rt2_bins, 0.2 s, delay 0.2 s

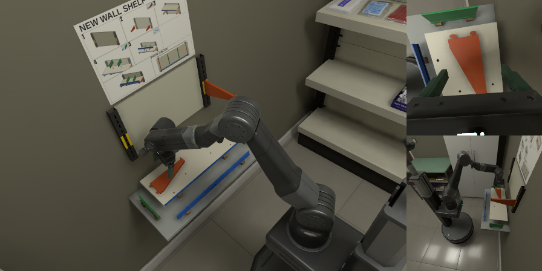R 635 234 912, 15 18 -97, 99 -8 13, 101. Base. Camera -109 535 1858, 56 -41 -72, -68 -72 -13

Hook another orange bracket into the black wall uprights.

0 127 134 124 132 135 132 22 128 128 128
